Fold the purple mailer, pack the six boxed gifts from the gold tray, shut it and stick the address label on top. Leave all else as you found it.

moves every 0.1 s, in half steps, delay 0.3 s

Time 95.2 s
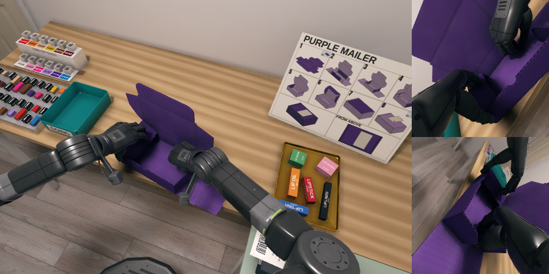C556 R488685344511596528415494552000t518540623i520555625m504553624r488552622l472554609e548617261 L447673354497595530433520428085t516503625i521403626m504403625r488407622l473406607e360655299

L487496507497486466500
L488498509493486469500t499499500
L488500511488486470500
L488504511484486473500t499497501
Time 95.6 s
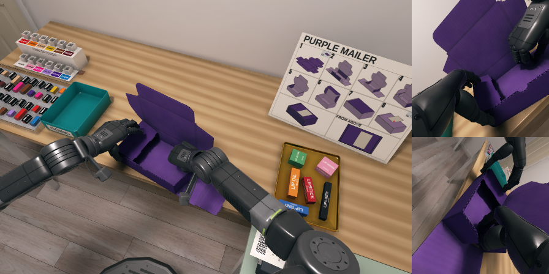C556 R488685344510596528415494552000t518540623i520555625m504553624r488552622l472554609e548617261 L445671355519593530447536423089t515506624i521402626m504403625r488402622l472402605e354657291

L486506511482486473500
L488506511480488474500t500496501
L494510511479492486500t500496501
L501514512477498499500t500496501
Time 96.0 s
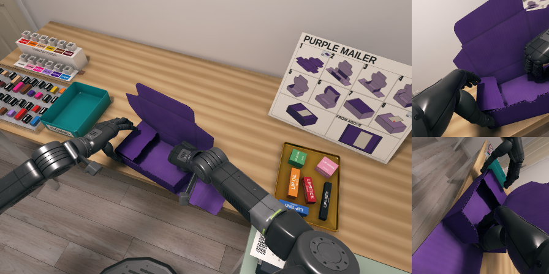C556 R488685344511596528415494552000t518540623i520555625m504553624r488552622l472554609e548617261 L442671356537589526465540415090t515507624i521402626m504403625r488402622l472402605e351659283

L504516507484500501500
R505538497 L505520503492500502500t500496501
R505530497 Lt500496500
R504522499498500498500 L502516502
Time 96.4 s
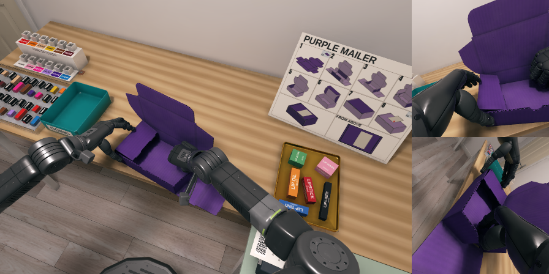C556 R488685344511596528415494552000t518540623i520555625m504553624r488552622l472554609e548617261 L441672357546588515474529408088t515505624i521402626m504403625r488402622l472402605e351659283

R502514500 Li499503500
R502506502500500500500 Lt500496500
R500498502 Li499504501
R499492504500500502500t498509497 Lt501496501i498505501
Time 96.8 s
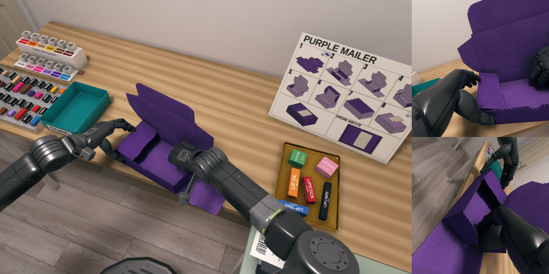C556 R488685344511596528415495552000t518540623i520555625m504553624r488552622l472554609e548617261 L441673357547588513474528407088t515504624i522400625m504403625r488402622l472402605e351659284

R499492504 Li498507501
Lt501498501
Li498508502
hold
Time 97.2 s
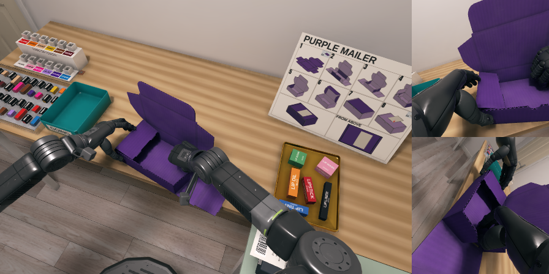C556 R488684344510596528415494552000t518541623i520556625m504553624r488552622l472554609e549617260 L441673357546587514475528407088t514503624i522398624m504403625r488402622l472402605e351659283

L502512498497500505500t502498501i498509502
L504512499500496518500i498510502
L506510501503494532500
L508508500504492538500i498511502
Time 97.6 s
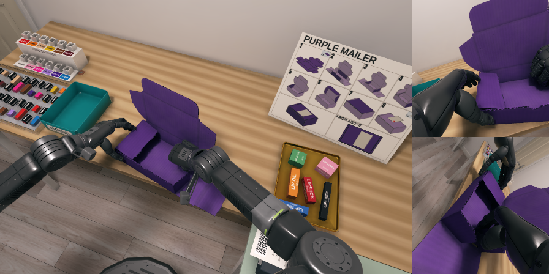C556 R488684344510596528415493552000t518541623i520556625m504553624r488552622l472554609e549617260 L441673358546588514475528407088t514503624i521399625m504403625r488402622l472402605e351659283

L507510503504490540500i499511502e545502527
L506510501506492540500e545502527
L506512501506492540500e548502525
L508512498506492540500t500496500e550500522
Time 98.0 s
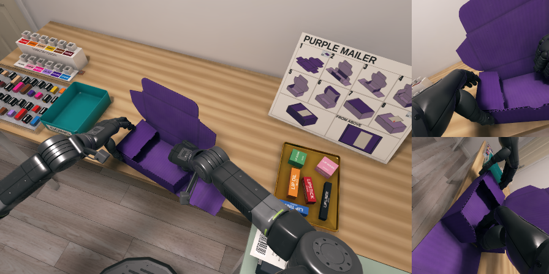C556 R488684344510596528415493552000t518541623i520556625m504553624r488552622l472554609e549617260 L442673358527594521474528408089t515505625i520401625m504403625r488402622l472402605e357660286

L507514496506492540500i502510501
L507514496506492540500t499495500
L507514496504494540500
L507516496503500536500i503509502
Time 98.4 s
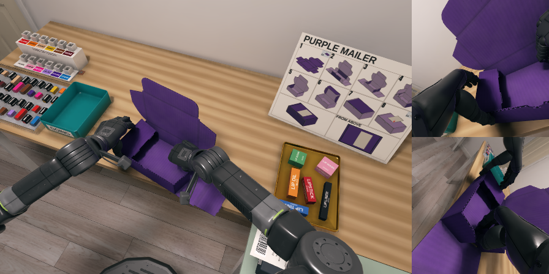C556 R488684344510596528415493552000t518541623i520556625m504553624r488552622l472554609e549617260 L442672358500596529473528408088t516505624i518402625m504403625r488402622l472402605e366660291

L507520494500504529500i503509502
L505520495496504519500
Li504509502
Lm502501500
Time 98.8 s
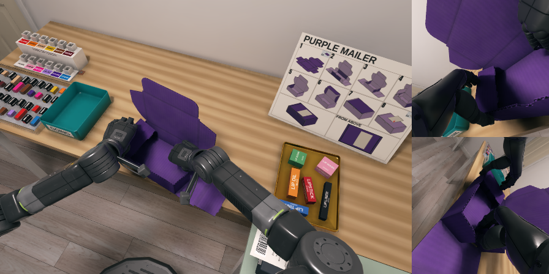C556 R488684344510596528415493552000t518541623i520556625m504553624r488552622l472554609e549617260 L443673358475590535469527409087t516504624i518403625m503402625r488402622l472402605e375660295

Lt500497501
Li505509502
Lm503501499
L500518498489504504500i506509502
L496516501478508505500t500498501
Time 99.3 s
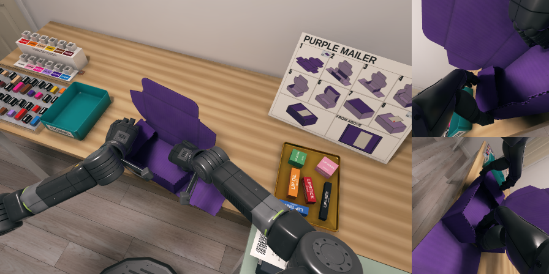C556 R488684344510596528415493552000t518541623i520556625m504553624r488552622l472554609e549617260 L443673358472589536468527409086t515503624i518402625m503401626r488402622l472402605e377659295

L491514506467514507500i506510501m503502500
L488514509461522510500
L486516509462526512500t500501500
L486518509462528512500t500502499i505509502m503501501
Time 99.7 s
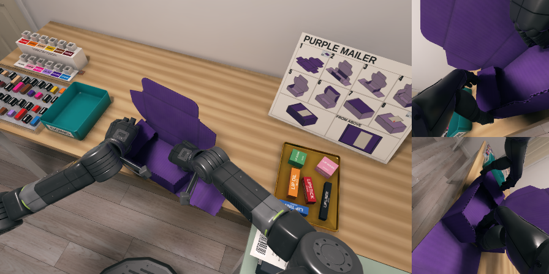C556 R488684344510595528415493552000t518541623i520556625m504553624r488552622l472554609e549617260 L443672358473591532465521409086t515502625i520402626m503401624r488402622l472402605e376659296

L484520510462530512500i505509502
L484524510468532513500m503499501
L484528512472534512500m502497500
L484530512476536513500i505507501m502496500
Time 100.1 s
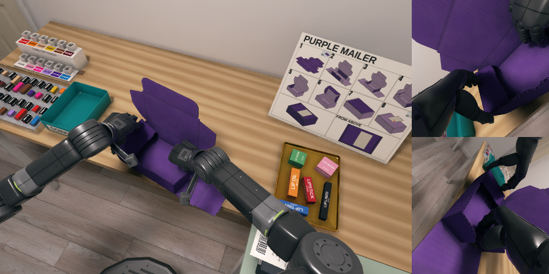C556 R488684344510595528415493552000t518541623i520556625m504553624r488552622l472554609e549617260 L441669359474595519448503415084t515503625i521404625m504405625r488402622l472402605e375656302

L486532511479538515500i505505501m502494500
L486532513481538514500m502493500
L486532513481538514500m502492499
L484532513481538514500i504502501m502491499
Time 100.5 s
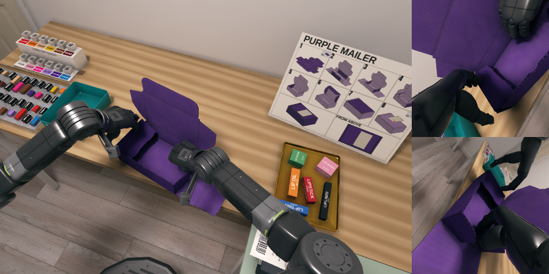C556 R488684344510595528415493552000t518541623i520556625m504553624r488552622l472554609e549617260 L439668362474595517428493431082t515504624i521406626m504407626r488402622l472402605e370652307

L484534513481536514500i503501501m502489499
L484532513483536516500i503500501
L486532513485538517500m502488500
L491534514487538517500i502501500m502488500
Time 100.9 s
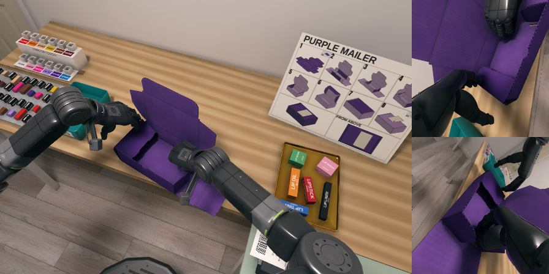C556 R488684344510595528415493552000t518541623i520556625m504553624r488552622l472554609e549617260 L437667365476595518413487453082t515504624i523406626m504407625r488402622l472402605e366648311

L495534513489538517500i501501500m502487500
L495534513492538518500i501501500
L495532513494538518500m501485500
L495532515494538518500i500501500m501483500
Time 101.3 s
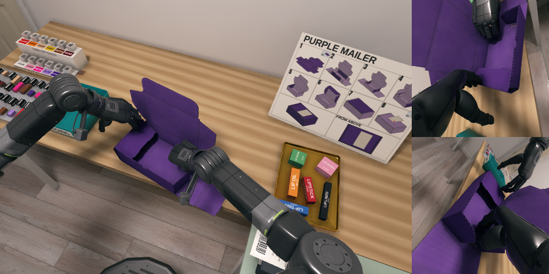C556 R488684344510595528415493552000t518541623i520556625m504553624r488552622l472554609e549617260 L436667368478595520404482479083t515504624i524404626m505409624r488402622l472402605e364643315

L495532515494538518500m501481500
L495532515493538516500i499502500m500479500
L495532515495534515500m500477501
L496532511497522515500i498504501m499476501
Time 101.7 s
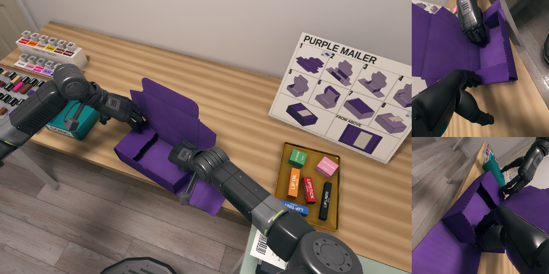C556 R488684344510595528415493552000t518541623i520556625m504553624r488552622l472554609e549617260 L437667372480595525403478507082t515504624i524402625m505411623r488402622l472402605e365639320

Rt499508497i500491497 Li498505501m499475500
Li498506501m498473500
Li498507502m498473500
Lm498473500
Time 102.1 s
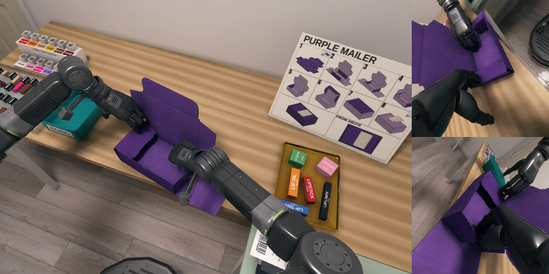C556 R488684344510595528415493552000t518541623i520556625m504553624r488552622l472554609e549617260 L437667374483595527407475526084t515504624i523399625m506411623r488402622l472402605e368635323

Rt499507498i500494498 Li498508502m498472499
Rt499502499i500498499 Lm498472499
Rt500499500i500501500m500501500r500501500l500501500
Rt500499500i500501500m500502500r500502500l500502500 Lm498471498
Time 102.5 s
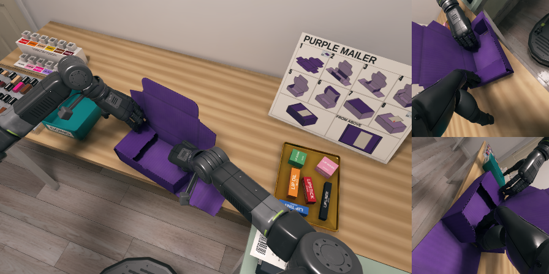C556 R488684344510595528415493552000t519540623i521555625m504553624r488552622l472554609e549617260 L437667374483595527407475527084t515504624i522399625m505411623r488402622l472402605e368635324

Rt500498500i500502500m500503500r500503500l500503500 Li499509501
Rt500498500i500502500m500503500r500503500l500503500 Lm498470498
Rt500496500i500504500m500504500r500504500l500504500 Li499510501
Li499511502m497469498
Rt500498500 Lm497469497
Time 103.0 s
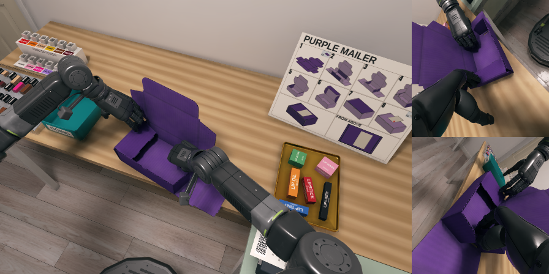C556 R488684344510595528415493552003t519538624i521557626m504555624r488553622l472555609e549617260 L437667374483595527407475527084t515504624i521400625m504410623r488402622l472402605e368635324

Li499512502
Lm497468497
Li499513502
Lm497467497
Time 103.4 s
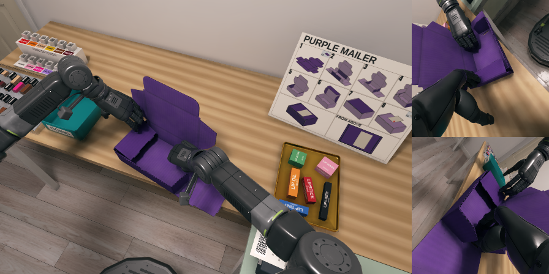C556 R488684344510595528415493552010t519535624i521561626m504559624r488557622l472559609e549617260 L437667374483595527407475527084t515504624i521400625m504410623r488402622l472402605e368635324

Lm497467496
Li499514502
Lm498466496
Li499515502
R503502504
Li500516502m498465495
hold
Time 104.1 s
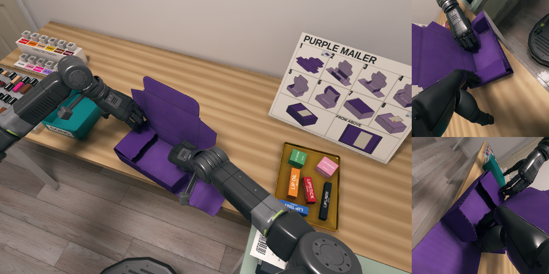C556 R488684344510595528415493552011t519534624i521561626m504559624r488557622l472559609e549617260 L437667374483595527407475527084t515504624i521400625m504410623r488402622l472402605e368635324

Li500517502
Lm497465495
hold
R503490504t498494500i500506500m500506501r500509500l500510500 Li499518503m497464495
R502470502t497493501m500507502r500511500l499510500
R504446497t497493501m500507501r500509500l500508500 Li499519502
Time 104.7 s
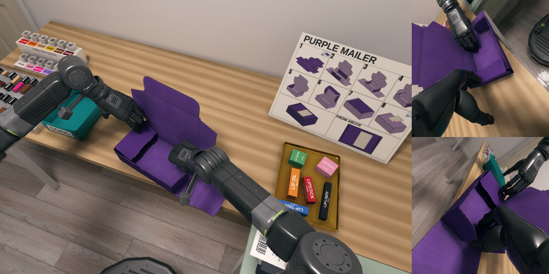C556 R488684344510595528415493552011t519534624i521561626m504559624r488557622l472559609e549617260 L437667374483595527407475527084t515504624i521400625m504410623r488402622l472402605e368635324

R504430491l500503500 Li499519502m497464494
R510434488498506502500t499497500i500501500m500502500r500502500l501502500e523464483
R514458487496518511500t499498500i500501500 Li499519502m497463494
R519478484491528516500i500502500m500502500l500502500 Li499520502
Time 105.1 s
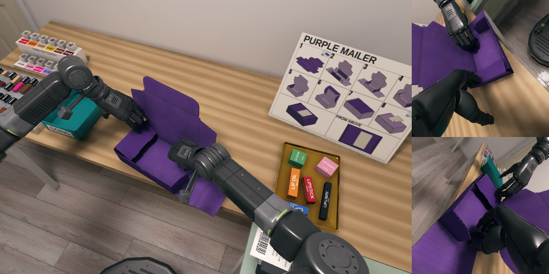C556 R488677343510595528415493552023t517528624i521567626m504566625r488567622l472569609e551614259 L437667374483595527407475527084t515504624i521400625m504410623r488402622l472402605e368635324

R523486481492532518500
R523488481492532518500t500499500m500502500r500501500 Li499520502
R523490481492532520500i500501500l500501500 Lm499465495
R523488481492532520500t500498500i500501500m500501500r500502500l500501500 Li499520502
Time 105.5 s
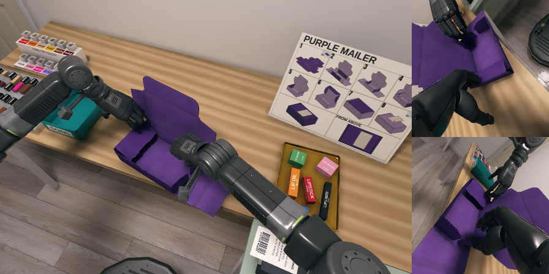C556 R491667339507597524422490562027t515525625i521568626m504568625r488569622l473571609e555610254 L437667374483595527407475527084t515504624i521401625m503408622r488402622l472402605e368635324

R524490479492534518500m500501500l500501500 Lm500466495
R522492479494532518500t500498500i500502500m500502500l500502500 Li499521501m500467495
R522494479494532518500m500501500
R520496479495534515500m500501500r500501500 Lm501467496
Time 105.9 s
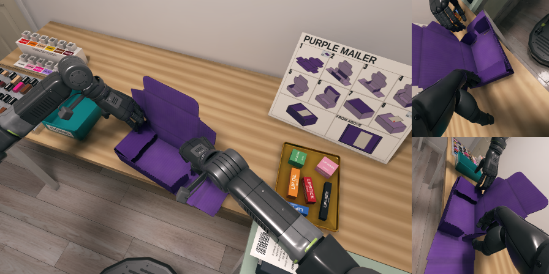C556 R495664334498598518442484580030t515525624i521569626m504570625r488570622l473572609e558610245 L437667374483595527407475527085t515504624i521401625m503407622r488402622l472402605e368635324

R518500478500534510500t500499500 Lm501467496
R516502478507534505500m500501500 Li498520502m501467496
R513504477511536502500 Lm501468496
R512504477512536499500t500499500l500501500 Lm501468497
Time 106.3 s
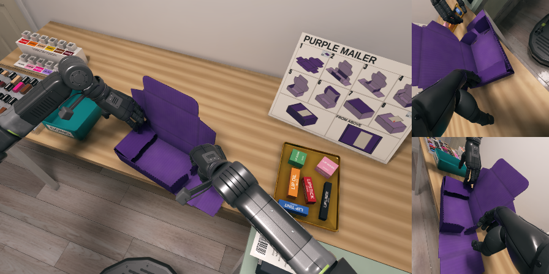C556 R500662328490598516466482592033t515523624i521571626m504571625r488571622l473574609e561611236 L437667374483595527407475527084t515504624i522402625m503408622r488402622l472402605e368635324

R512506479514536499500
R512508479514536499500 Lm502469497
R510510480512536499500
R508510480512534499500i500501500m500501500r500501499e486530482
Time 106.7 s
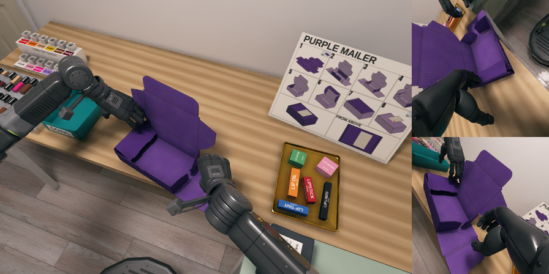C556 R503663322492596525491474596035t515522624i521571626m504572625r488572622l473574609e560616227 L437667374483595527407475526084t515504624i522402625m503408622r488402622l472402605e368635324

R508512480514534499500e483532485
R508514480512536498500r500501500
R506516480509536494500 Lm502470498
R504518479509536492500 Li497521502m503470498
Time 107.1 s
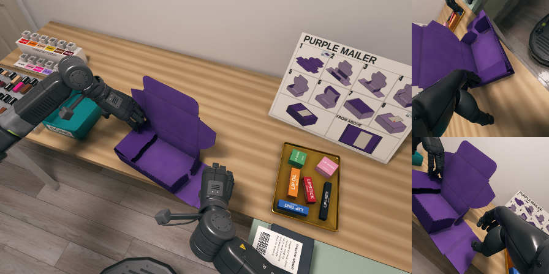C556 R506664317500593536516464592035t515522624i521572626m504572625r488572622l473575609e557623221 L437667374483595527407475526084t515504624i522402625m504408622r488402622l472402605e368635324

R502522479508536490500
R502524481508536490500 Lm503470498
R500526482506536491500
R500526482506538491500e451552512
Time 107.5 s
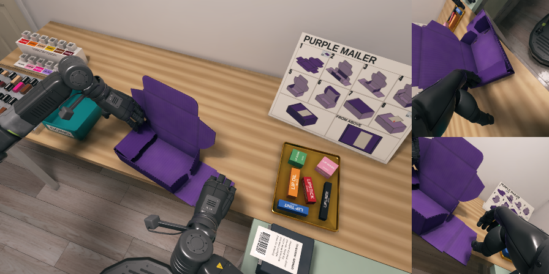C556 R508667312514590542538456581036t515522624i521572626m504573625r488573622l473575609e552633219 L437667374483595527407475526083t515504624i522403625m504408622r488402622l472402605e368635324

R501526484506536491500 Li497519501
R501526484506536491500
R499526484506536491500e435552501 Lm504469498
R500528490508536488500e425554493
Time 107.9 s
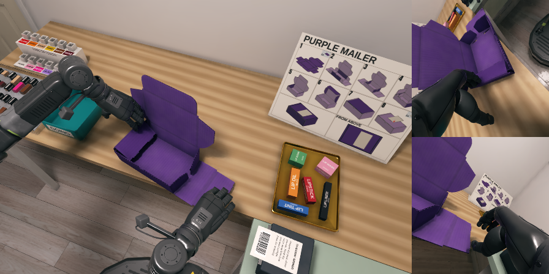C556 R509672307531585542556448565036t515522624i521572626m504573625r488573622l473575609e542644220 L437667374483595527407475526083t515504624i521403626m504409622r488402622l472402605e368635324

R500536492507536486500e421550492 Li498518501
R497544496506532482500e417544495 Lm504469497
R496554503506530478500e409542497 Li498517501
R499552516506524480500e415534504 Lm504468497
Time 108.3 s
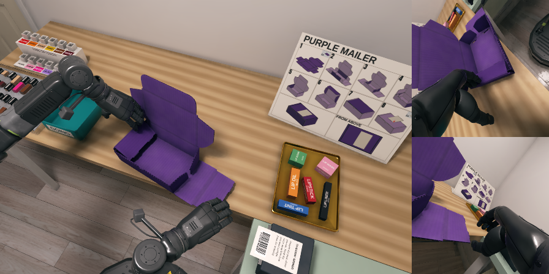C556 R510677303548580536566440545036t515522624i521572626m504573625r488573622l473575609e528655221 L437667374483595527407475526082t515504624i521404626m504409623r488402622l472402605e368635324

R507534531503514487500e437522511
R513516540501506494500e458512515 Li497516501
R517502541e470508512
R513482534e476506503
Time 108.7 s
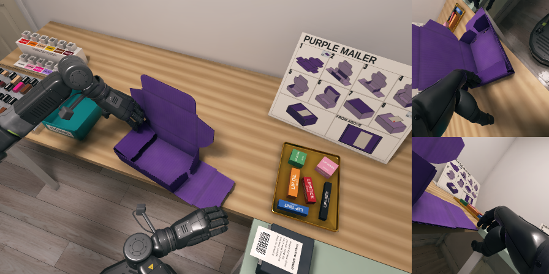C556 R510687303565570528565429527036t515522624i521572626m504573625r488573622l473575609e510664220 L437667374483595527407475526082t515504624i521404626m504409623r488402622l472402605e368635324

R506456521500498500500e487504499 Lm505468496
R495434513498494500500t500499500i500501500r500501500l500501500 Li498515501
R489420515498492502500t500499500
R479420519499490504500t500498500m500501500l500502500 Lm505467496
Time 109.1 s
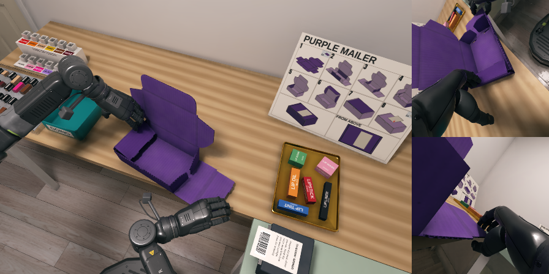C556 R513687310568568526564427524036t515522624i521573626m504573625r488573622l473575609e502666223 L437667374483595527407475526082t515504624i521404626m504409623r488402622l472402605e368635324

R467422527499488504500 Li498514501
R453434539497486505500t501499500i501499499m500501500r500501500 Li498513501
R441450549497484507500i501496499m500501500e474500550
R432470555495484507500t504501500m500501500r500502500l500501500e468500554 Li498513502
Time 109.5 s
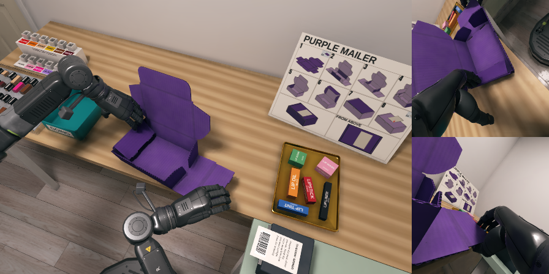C556 R511672313566570529564428528040t514519624i520576626m504573625r488574622l473576609e502666224 L436667375482595527407475526082t515504624i521404626m504410623r488402622l472402605e368635324

R428488558495484507500t504506500i500498500m500499500r500498500l500497500e462498551 Li498513502m505467496
R443500549497488507500t505512499i500496500m500498500
R471502527t503511499m500499500r500501500l500501500 Lm504471497
R494502509498498502500t502499500i500497500m500502500 Li498517502m504472497
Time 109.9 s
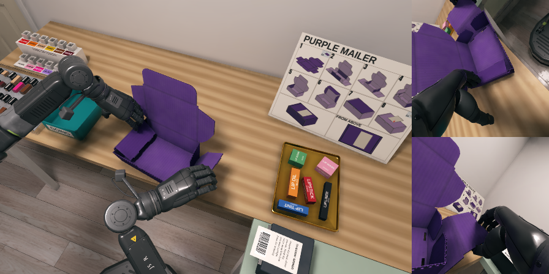C556 R499660321560572535562431536048t511514624i521581625m504574625r488575622l473577609e497666233 L437667374482595527407475526084t515504624i521402625m504407622r488402622l472402605e368635324

R503502505 Li498518502m504473498
Rt502494501
R514498497500498500500t502496501 Li498519502m503474498
R529490484500492500500t502497501
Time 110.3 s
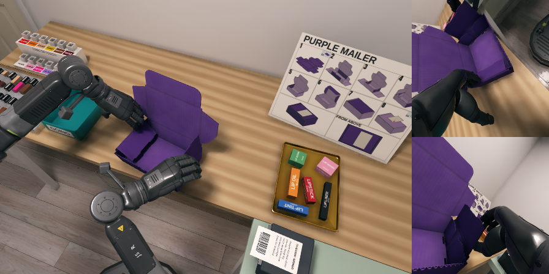C556 R491660326556574537562433541037t514523624i521577625m504573625r488575622l473577609e492666238 L437666374483595527407476526087t515504624i521400625m505405622r488402622l472402605e368635324

R543482473498486502500t502496500i500501500m500502500r500502500l500502500 Li498519502m503475499
R550480465496484503500 Li498519502
R540478467495484505500t501493500i500505500m500505500r500505500l500506500 Li498519502m503475499
R519478474492484510500t500496500i500505500m500505500r500505500e539492473
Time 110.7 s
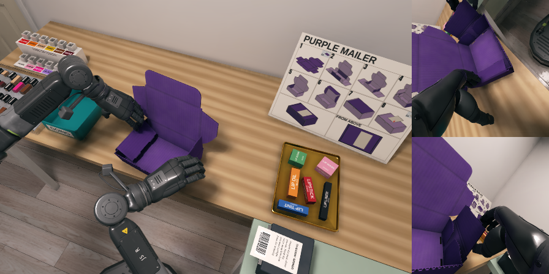C556 R494659325555574538561433542043t515517625i521575625m504575625r488576622l473577609e496666235 L437667374483595527407476526086t515504624i521401625m505406622r488402622l472402605e368635324

R497478486489484515500t499497500i500506500m500505500r500505500l500505500 Li498517501m502473499
R479484498485484515500t499495500i500508500m500508500r500508500l500505500
R468498513481482516500t499497500i500505500m500505500r500505500l500505500
R461516527481484516500t500492500i500509500m500508500r500509500l500507498 Li499515501
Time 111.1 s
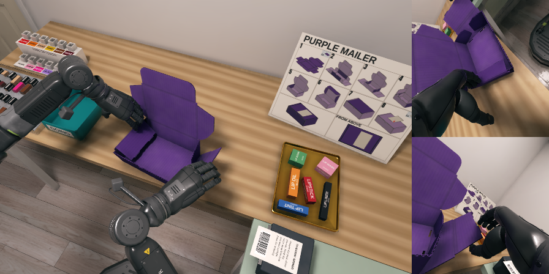C556 R501654318546578542558438552053t516511625i521579625m504580625r488580622l473583610e507664226 L437667374483595527407476526083t515504624i521404626m504409623r488402622l472402605e368635324

R458532535481486516500t500497500i500503500m500503500r500503500l500503499 Li499514501m503470498
R458540542479486519500t500492500i500507500m500507500r500507500l500506498 Li499513501
R465544540481488516500t500496500i500503500m500504500r500503500l499505498e482500530
R477544536486494511500t500491500i500509500m500509500r500509500l499507497e488498523 Li500512501m503469497
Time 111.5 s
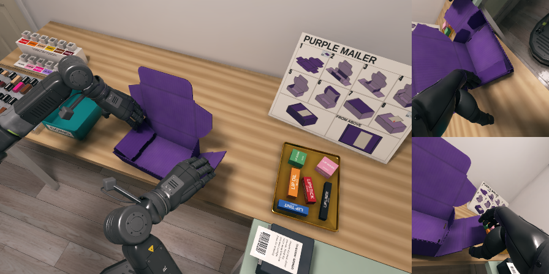C556 R494654319532588536557452567065t515507625i521587626m504587625r488588622l473590609e504665230 L437667374482595527407475526081t515504624i520405626m504410623r488402622l472402605e368635324

R485546534491500508500t500496500i500504500m500504500r500504500l499505498 Lm504469497
R491548533491502508500t500492499i500508500m500508500r500508499l499509496 Li500511501
R495538526t500492499m500508500r500508499 Lm503469497
R499518515496500503500i500506499l499507496 Li499511502m503469497
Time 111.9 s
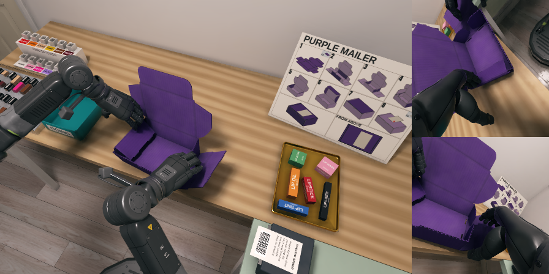C556 R486664326520595526556468576080t515499625i521594626m504594625r488594622l473592608e500665237 L437667374482595527407475526081t515504624i520405626m504410623r488402622l472402605e368635324

Ri500503499r500504500
hold
hold
hold
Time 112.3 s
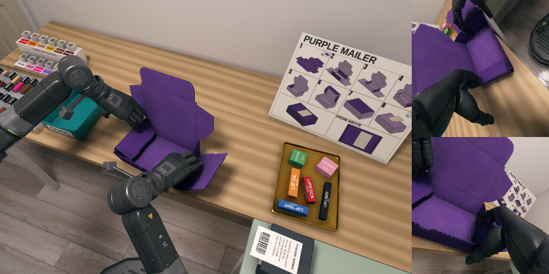C556 R484671331516596521558473577096t515489623i521603625m504604626r488604621l472601604e497665239 L437667374483595527407475526083t515504624i521403625m504408623r488402622l472402605e368635324

hold
Lm503473498
Li499515502m502473498
L499532496m502474498
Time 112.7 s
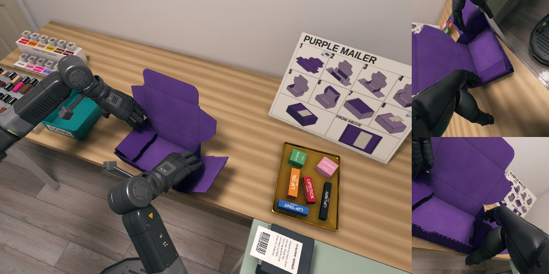C556 R484671330516596521558473577096t515489623i521604625m504605625r487606621l472600604e497665239 L437666374483595527407476526085t515504624i521401625m504406622r488402622l472402605e368635324

L503530495
L505528495m502474499
L505526495i499516501m502475499
hold
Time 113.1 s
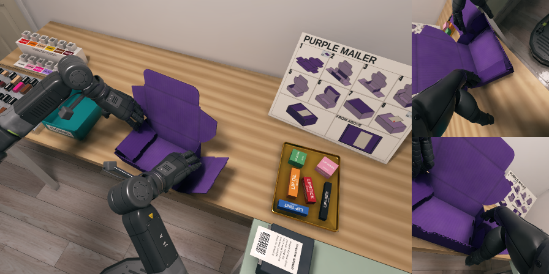C556 R484671330516596521558473577096t515489623i521604625m504605625r487606621l472600604e497665239 L437666374483595527407476526085t515504624i521401625m504406622r488402622l472402605e368635324

Lm502475499
hold
Lm501475499
hold
